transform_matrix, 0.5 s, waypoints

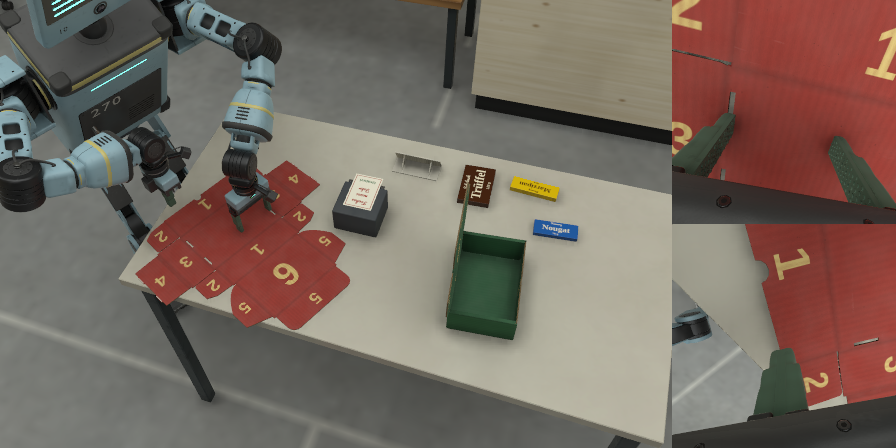R 387 -74 70, 4 0 -100, 100 3 4, 0. L 553 72 15, 0 0 -100, 4 -100 0, 89. Base. Camera 1632 -472 1445, -49 37 -78, 68 73 -7
right matrix: -0.029 0.999 0.043 0.387 1.000 0.029 -0.001 -0.074 -0.003 0.043 -0.999 0.070; gripper: 0.000
left matrix: 0.999 0.036 0.000 0.553 0.036 -0.999 0.001 0.072 0.000 -0.001 -1.000 0.015; gripper: 0.089
base: 0.000 0.000 0.000

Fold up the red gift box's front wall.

right matrix: -0.027 0.999 0.029 0.362 1.000 0.027 -0.004 -0.075 -0.005 0.029 -1.000 0.033
left matrix: 1.000 0.023 -0.012 0.551 0.023 -1.000 0.001 0.073 -0.012 -0.002 -1.000 0.000; gripper: 0.090
